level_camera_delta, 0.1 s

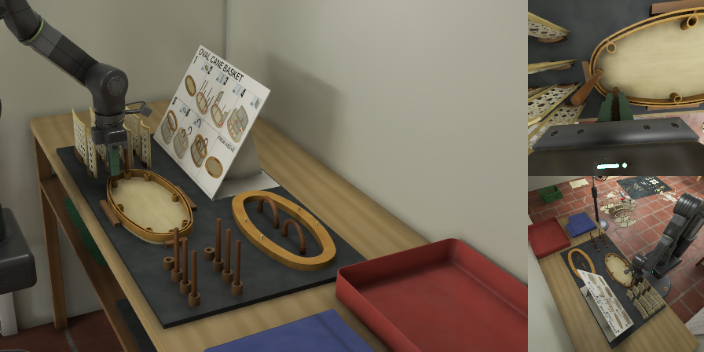R -341 758 1567, 1 100 1, 46 0 -89, 10. Base. Camera 824, 2 44 90, 100 -4 0

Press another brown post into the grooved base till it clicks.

R500502500500500500518 B500500500
